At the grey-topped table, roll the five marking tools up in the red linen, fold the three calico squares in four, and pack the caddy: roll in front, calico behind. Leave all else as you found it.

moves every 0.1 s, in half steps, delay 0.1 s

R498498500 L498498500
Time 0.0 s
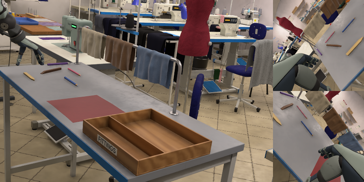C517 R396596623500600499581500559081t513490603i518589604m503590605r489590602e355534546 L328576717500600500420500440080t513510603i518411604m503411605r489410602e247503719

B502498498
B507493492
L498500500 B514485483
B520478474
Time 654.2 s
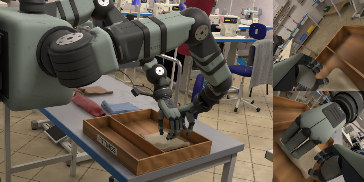C517 R554617526500600499441501581026t512520604i518559605m503559605r490559602e537521468 L538615516500600500441499581026t512480604i517441605m503441605r489441602e473522557

R489474511 L491476511
R489474511t500499500i500501500r500501500 L491476511t500501500
R489474509 L491474509
R489476509m500501500 L489474509i500499500m500499500r500499500
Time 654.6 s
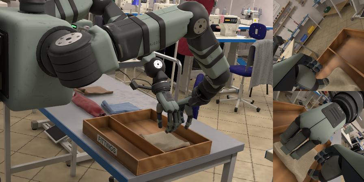C517 R552612529500600499441500581028t512519604i518560605m503560605r490560602e536517468 L537610519500600500441500581027t512481604i517441605m503440605r489440602e471518559

R489476509 L489476511
R491476509 L489478509
R491480507 L491480507
R493484505 L493484507
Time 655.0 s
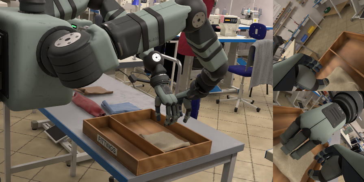C517 R550607531500600499441500581029t512519604i518560605m503560605r490561602e534514469 L535605521500600500441500581029t512481604i517440605m503440605r489439603e468514560

R494488503 L495488506
R496492504
R496496502 L498496500
L496498500
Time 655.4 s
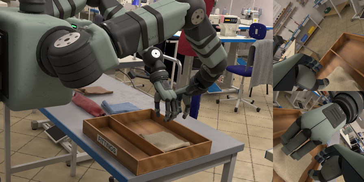C517 R550605532500600499441500581029t512519604i518560605m503560605r490561602e534514469 L535603522500600500441500581029t512481604i517440605m503440605r489439603e467513560

hold
hold
B500502500
B501507500
B501514500
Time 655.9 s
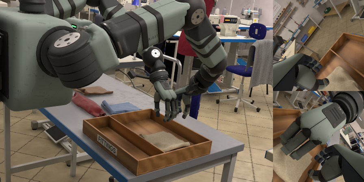C517 R550605532500600500441500581029t512519604i518560605m503560605r490561602e533514470 L534603522500600500441500581029t512481604i517440605m503440605r489439603e467513561

B502522500
B503530500
B503538500
B503544499
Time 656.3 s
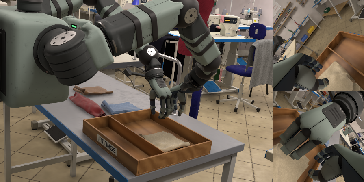C517 R544605541500600500441500581029t512519604i518560605m503560605r490561602e527514480 L529603531500600500441500581029t512481604i517440605m503439605r489439603e460513572

B504550499
B505555500
B506559500
B506563500
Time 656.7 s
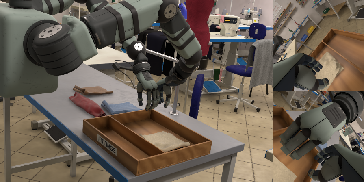C517 R532605560500600500441500581029t512519604i518560605m503560605r490561602e515514500 L517603550500600500441500581029t512481604i517440605m503439605r489439603e448513592

B506566499
B506569499
B506572499
B506571500
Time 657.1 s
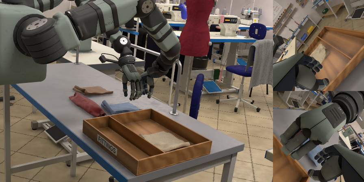C517 R518605585500600499442500581029t512519604i518560605m503560605r490561602e499513525 L502603575500600500441500581029t512481604i517440605m503439605r489439603e433513617

B506572500
B506571500
B506569500
B506566500
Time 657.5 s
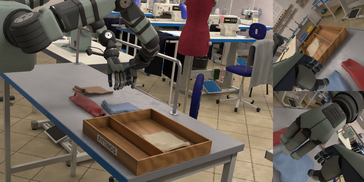C517 R501605611500600499442500581029t512519604i518560605m503560605r490561602e483514552 L486603601500600500441500581029t512481604i517440605m503439605r489439603e417513643

R498498498 B505562499
B505558499
B505553500
B504547500
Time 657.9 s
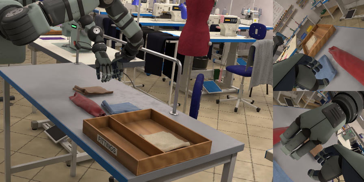C517 R488605634500600499442501581029t512519604i518560605m503560605r490561602e470513573 L472603624500600500442500581029t512481604i517440605m503439605r489439603e404513665

B503541500
B503535499
B503527499
B502520500
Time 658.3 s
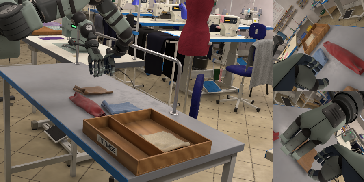C517 R479605649500600499442501581029t512519604i518560605m503560605r490561602e462513586 L463603639500600500442500581029t512481604i517440605m503439605r489439603e396513679

B501513500
hold
hold
hold
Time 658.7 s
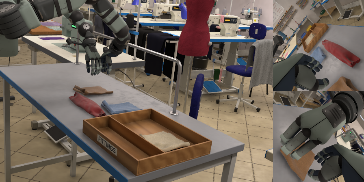C517 R477605653500600499442501581029t512519604i518560605m503560605r490561602e460513589 L461603643500600500442500581029t512481604i517440605m503439605r489439603e394513681

hold
hold
hold
hold
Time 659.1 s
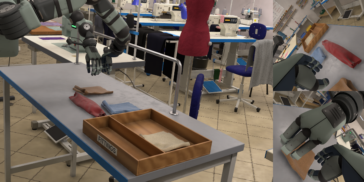C517 R477605652500600499442500581029t512519604i518560605m503560605r490561602e461514589 L462603642500600500442500581029t512481604i517440605m503439605r489439603e395513681

hold
hold
R498504500 L498504500
R498510500500502500500 L498510502500502500500
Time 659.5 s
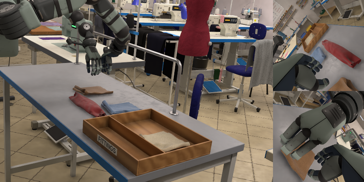C517 R477605652500600499442500581029t512519604i518560605m503560605r490561602e461514589 L462603642500600500442500581029t512481604i517440605m503439605r489439603e395513681

R500516502502502500500 L500516504
R502520502502504500500 L500520504502502500500
R502526502502504500500 L499528506502504500500
R502530502502504500500 L501532506502506500500
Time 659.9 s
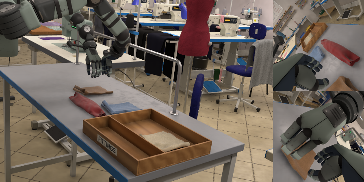C517 R478609652500600500444499583029t512519604i518560605m503560605r490561602e462517590 L462607643500600501443499582029t512481604i517440605m503439605r489439603e396516681

R504534502502504500500 L501534506
R504534502502506502500 L501534508502504500500
R502534504504506502500 L499534506502506502500
R502534502504504500500 L500534504
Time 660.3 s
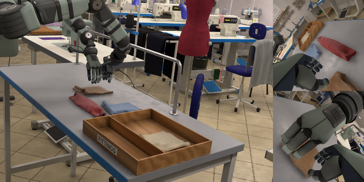C517 R479617653498600502447497585029t512519604i518560605m503560605r490561602e464524591 L463615645499600502446498584029t512481604i517440605m503439605r489439603e399522680

R502534500502504500500 L500534504500504500500
R500532502 L500532504500502500500
R498530502 L498530502
R496528500 L498528500
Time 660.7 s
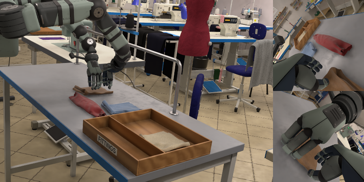C517 R479624654498600503449496586029t512519604i518560605m503560605r490561602e465530592 L463622646498600502448497586029t512481604i517440605m503439605r489439603e401528680

R498522500 L498522500
R498516500 L498516500
R496512500 L496512500
R496508500 L496510500
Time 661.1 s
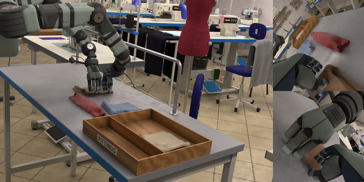C517 R479629654498600503448496586029t512519604i518560605m503560605r490561602e465534592 L463627646498600502448497585029t512481604i517440605m503439605r489439603e402531680

hold
hold
hold
R498500500 L498500500
R498502500 L498502500
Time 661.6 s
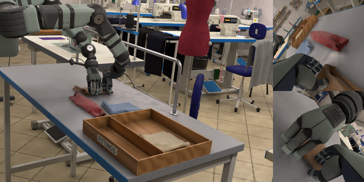C517 R479630654498600503448496586029t512519604i518560605m503560605r490561602e465535592 L463628646498600503448497585029t512481604i517440605m503439605r489439603e402532679

R496504500 L496504500
L496504500
R498500500m500499500r500499500 Li500501500m500501500r500501500
R498502500 L498502502
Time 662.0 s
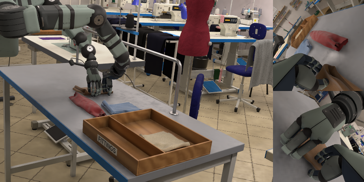C517 R479631654498600503448496586029t512519604i518560605m503560605r490561602e465535592 L463629646498600503448497585029t512481604i517440605m503440605r489439603e402533679

Rt500501500m501500500r500498500 L498504502t501500500i501500500r500503500
R496500500t501505499i500498500m500499500r500495500 L498504502t501495500i500502500m500501500r500506500
Rt501510498i500495499m500498499 L496504502t501491498i500504499m500502499
R498500502t501511498i500494499r500496500 L496504502t501489498i499506499m500503499
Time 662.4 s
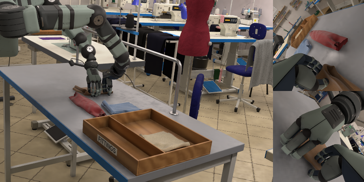C517 R479631654498600503448496586026t513521604i518559605m503559605r490557602e465535593 L463629646498600503448497585026t513480604i518441605m503441605r489443603e403533679

Rt501509498i500495499m500498500 Lt501490498i500505499m500504499r500502500
R498500500t500495502i500501501m500501501r500502500
Rm500501501r500501500 L496500500t500496499i500503500m500503500r500502500
R498502500t499497501i500500501r500498500 L496502502t500496499i500503499r500502500
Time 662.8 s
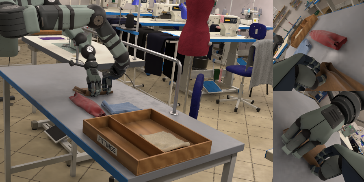C517 R479631654498600503448496586017t513527603i518555605m503558604r490556602e465535593 L463630646498600503448497585012t513470602i518446604m503444604r489446603e402533680

Rt499498501i500501501m500498501r500501500 Li500503500m500502500r500503500
R496502500t499499500i500501500r500501500 Lt500500501i500502500
Ri500502500 Lt500503501i500500501
R498502500t500499500m500498500 Lr500502500
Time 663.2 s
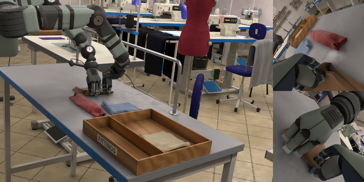C517 R479631654498600504448496586020t512523605i518555605m503556605r490556602e465536593 L463630646498600502448497586008t513468602i518448604m504446604r489449603e402533680

Rt500501500i500501500m500497500r500499500 Lt500504501r500501500
Rt500501500 Lt499505502i500498501m500499501r500498500
R496500500m500500501r500497500 Lt499506502m500500501r500496500
Rt501505499i500498500m500499500r500494500 L496502504t499506502m500500501
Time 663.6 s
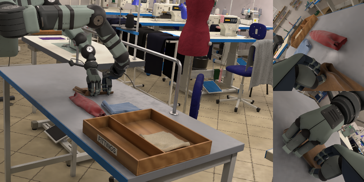C517 R479631654498600504448496586019t512524604i518555605m503554605r490556602e465535593 L463630646498600502448497586011t513471603i518448605m503446605r489449603e402533680

R498502500t501509498i500495499m500499499 Lt499504501i500499500r500499500
R498502502t501511497i500494499m500498499 Lt500498500i500503500m500501500r500504500
Rt501509497m500498499r500498500 Lt501493498i500506498m500502499r500506500
Ri500496499m500498500 L496502504t501491498i500507498m500503499
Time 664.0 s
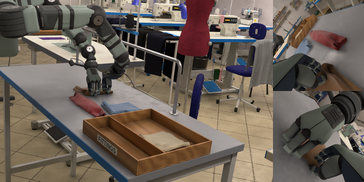C517 R479631655498600504448496586008t514531603i518552604m503553604r490550602e465536593 L463630646498600502448497586011t513471604i518448605m503447605r489448603e402533680

Rt500504499m500498500r500499500 Lt501492498
Rr500499500
R496500500r500499500 Li500504499m500502499r500502499
Rt500502500i500498500m500499500r500498500 L496502502t500495498
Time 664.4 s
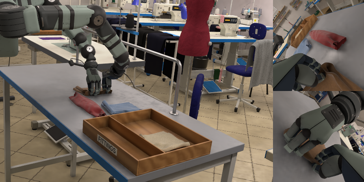C517 R479631655498600503448496586001t514536601i518549604m503550604r490548602e465536593 L463630647498600503448497586003t513466602i518451604m503449604r489453602e402533680

Ri500497500
R498502500m500499500 Lr500501500
Rt500502499m500498500r500499500
Rt500503499i500497499r500499500
R498502500 L498504502
Rr500499500
Ri499497499
L498502502
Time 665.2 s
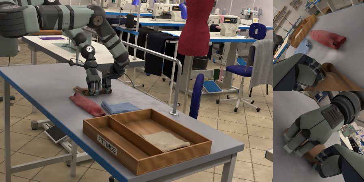C517 R479631655498600504448496586000t514536602i517549604m503549604r490546602e465536593 L463630647498600502448497586002t513465602i518452604m503449604r489453602e402533680

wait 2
R496500500i500496499 L496502502
hold
R498502502
Rt500504499m500498500 L496502504
Rr500499500
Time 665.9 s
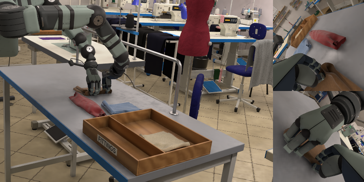C517 R479631655498600503448496586000t514536602i517548604m503549604r490546602e465536593 L462630647498600503448497586002t513465602i518452604m503449604r489453602e402533680

R496500502
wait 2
R498502500t500505499i500495499
hold
Rm500498499r500499500
Ri500495498
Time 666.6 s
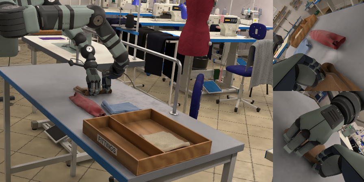C517 R478631656498600503448496586000t514536603i518549605m503548604r490544602e465536594 L462630647498600502448497586002t513465602i518452604m503449604r489453602e402533680

R498502500t500506498m500497499r500498500
Rr500499500
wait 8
R498496500 L496498502
R496492502 L496492504
R496484502i499494498 L496482504t501496499
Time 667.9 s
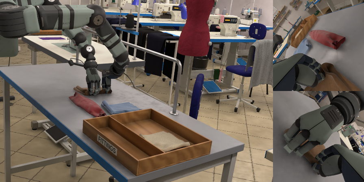C517 R478631656498600503448496586000t514536603i518549605m503548605r490544602e465535594 L462629648498600503448497585002t513465602i518452604m503450604r489453602e402532681

R494474503 L494472501m500501500
R491468505 L492464503
R487466509 L489462507i499504499r500501500
R485466513500498500500 L489462513502498500500t501495499m500501500
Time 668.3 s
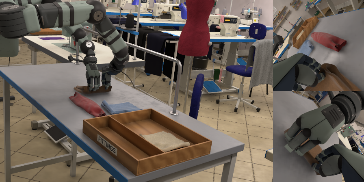C517 R477625657498600503448496586000t514536603i517549605m503548605r490544602e464530594 L461623649498600503448497585001t513465602i518452604m504450604r489453602e400526682

R485464515502494500500 L487464515502496500500
R482466516502494500500 L485466515502496502500m500502500r500501500
R480466516500494500500 L485468515502496502500t501494498i500505499r500502500
R480466518500496500500 L485470515502496502500
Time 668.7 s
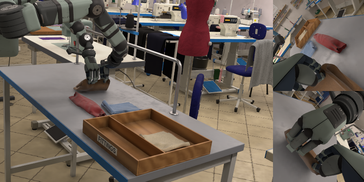C517 R474618660498600504445496583000t513536603i517549605m503548605r490544602e462525595 L458615652497600504446495584001t513465603i517452605m504451604r489454603e396519683

R482466518502496502500 L485470515502494502500m500502500
R482468516502494502500 L483470514504494500500t501493498i500506498
R482468516 L485468515504496500500r500502500
R482466516502496500500 L484466517502496502500
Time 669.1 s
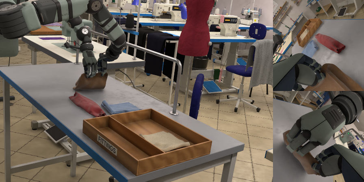C517 R471611664497600505443494582000t513536603i517549605m503547605r490544602e460521596 L455609655496600506442493582000t513466603i518453605m503452604r489455603e392513684

R482464516502496500500 L484464517502496502500t501492497m500502499
R482464516502498502500 L484464517504498502500i499506498
R482466516504500502500 L485466515504500502500
R485466515504500502500 L487466515504500502500
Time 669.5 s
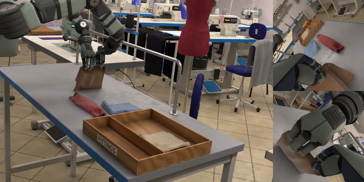C517 R467604668495600506441492581000t513536603i517549605m503547605r490544602e458518596 L452602659495600508441491580000t513465603i517453605m503453604r489456603e388506685

R487464515504500502500 L487464515504500502500m500501500
R487462515504500502500 L487464515504500502500
R487464513504500502500 L487464515504502504500
R485464513504500502500 L487464515i500507498
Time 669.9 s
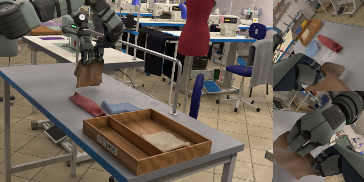C517 R465596672494599509441489580000t513536603i517549605m503547605r490544602e457514596 L450594662492599511442487580000t513465603i517453605m503453604r489456603e384501684

R487464513504500502500 L487464515504500502500
R487464515504500502500 L487466515504500502500
R487466515504500502500 L487468515504500502500m500502499r500501499
R487468513504500502500 L489470513504500502500
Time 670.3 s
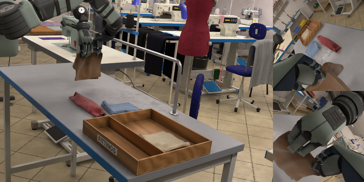C517 R462589676492599512442486580000t513536603i517549605m503547605r490544602e456512595 L447587666491599513442484580000t513466603i518453605m503453604r489457603e380496684

R489474509504500502500 L491474511504500502500t501491497
R491480505 L493480507
R496486504 L496484504
R496492502 L496492502
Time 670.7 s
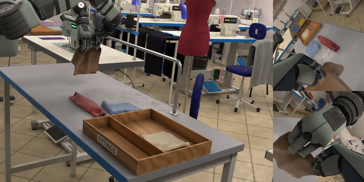C517 R461584677491599513442484580000t513536603i517549605m503547605r490544602e455510595 L446582668490598514442482580000t513466604i518453605m503454604r489457602e377493683

Lr501501500
hold
hold
Lr500501500
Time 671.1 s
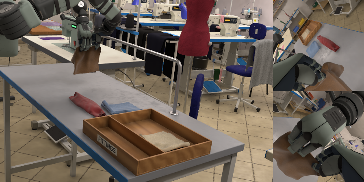C517 R461584678491599513442484580000t513536603i517549605m503547605r490544602e455510595 L446582668490598514442482580000t513466604i518453605m503454604r490457602e377493683

hold
R498500496 L498500496
hold
hold
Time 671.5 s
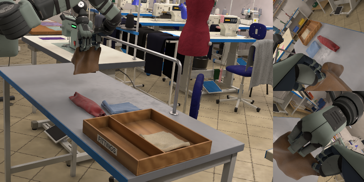C517 R461584677491599513442484580000t513536603i517549605m503547605r490544602e455510595 L446582668490598514442482580000t513466604i518453605m503454604r489457603e377493683

hold
hold
hold
hold
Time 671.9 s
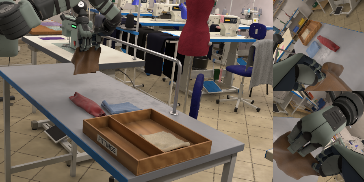C517 R461584677491599513442484580000t513536603i517549605m503547605r490544602e455510595 L446582668490598514442482580000t513466604i518453605m503454604r489457603e377493683

hold
B500499500
B499494500
B499486500
R501498494 L501498494 B498479500
